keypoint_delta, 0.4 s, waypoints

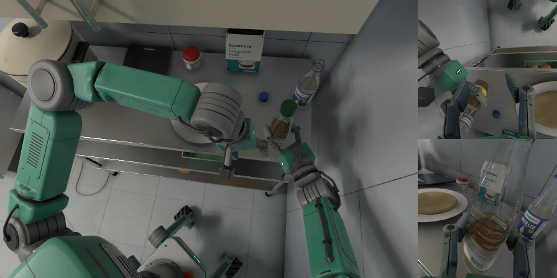R 136 641 271, -32 17 93, 95 0 32, 53. L 50 579 174, 31 95 -6, -95 31 2, 61. Camera 736, -8 93 35, 100 9 0

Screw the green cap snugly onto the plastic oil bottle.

R496519512513499507496499498 L490511509510497479507493503
